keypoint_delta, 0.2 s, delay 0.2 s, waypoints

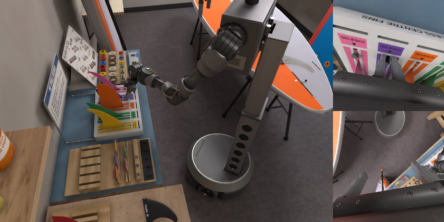R 201 597 1317, 0 100 0, -46 0 -89, 110. L -261 1060 1135, -35 94 -5, 17 1 -99, 15. Base. Camera 1105, -1 73 68, 100 1 0

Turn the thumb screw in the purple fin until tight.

R499500500 L470500496500500500500500500 B500500500
